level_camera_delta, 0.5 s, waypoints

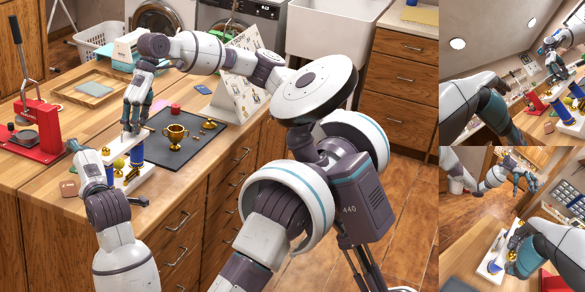R -184 901 1635, -1 100 1, -43 1 -90, 31, tips 21 33 153, 34 84 154, 9 84 154. L -285 858 1272, -38 66 65, 33 75 -57, 119, tips 21 14 152, 30 -130 154, 6 -130 154. Base. Camera 1081, 4 51 86, 100 -8 0

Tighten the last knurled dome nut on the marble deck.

R499500498500445498483t500510500i500491500m500493500 L500499499500500500500i500500500m500500500 B500500500
